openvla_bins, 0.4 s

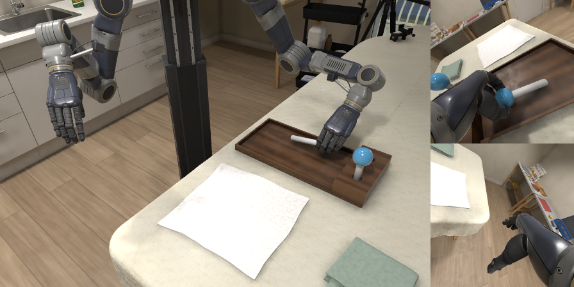R -357 -49 893, 5 80 60, 25 57 -78, 96, tips 15 -12 123, 21 106 124, 4 106 125, -13 107 122, -28 104 102. L 352 -1 1082, -12 70 70, 65 -48 59, 45, tips 15 -17 124, 21 -76 126, 4 -76 126, -12 -69 122, -27 -71 110. Base. Camera 717, -5 -80 -60

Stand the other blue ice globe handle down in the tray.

128 128 128 128 128 128 255 128 128 128 128 128 128 128 128 128 128 128 128 128 128 128 142 106 98 97 151 99 80 128 128 128 128 128 128 128 128 128 128 128 128 128 128 128 128 128 128
